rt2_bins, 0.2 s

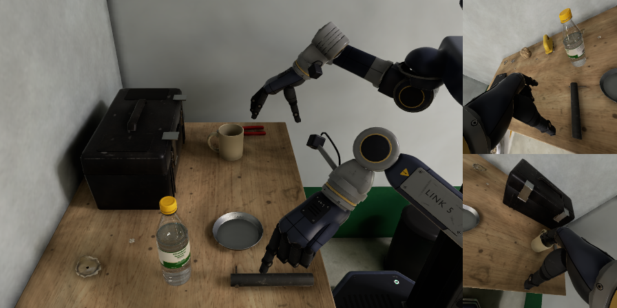R 487 -136 195, 0 0 -100, 97 -23 0, 96, tips 15 -12 123, 21 106 124, 4 106 125, -13 107 122, -28 104 102. L 505 300 152, 7 -2 -100, -87 -49 -5, 72, tips 15 12 123, 15 -106 124, 6 -44 74, -10 -40 66, -21 -39 60. Camera 617 720 663, -1 -82 -57, -100 1 0

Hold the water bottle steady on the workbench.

0 128 128 128 128 128 128 0 128 128 128 128 128 128 128 128 128 128 128 128 128 128 128 128 128 128 128 128 128 65 128 128 128 128 128 128 128 128 128 128 128 128 128 128 128
